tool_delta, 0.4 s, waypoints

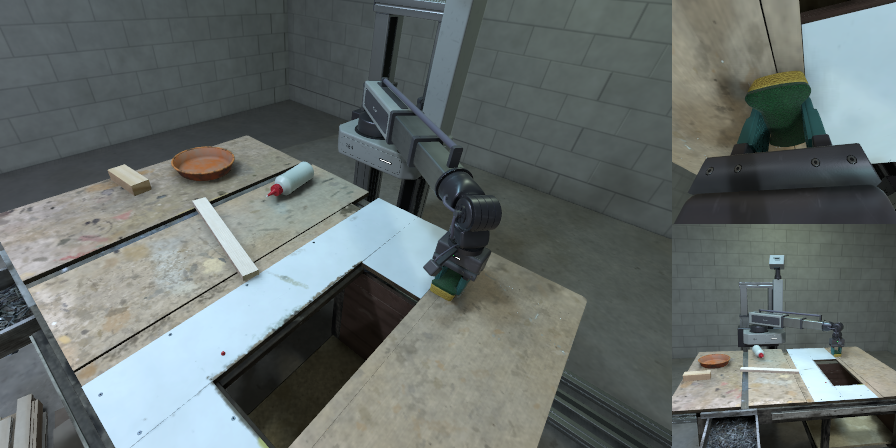R 288 535 522, -1 100 0, -75 -1 66, 39. Camera 552, 4 60 80, 100 -6 0

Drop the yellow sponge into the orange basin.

R500476500500500500499
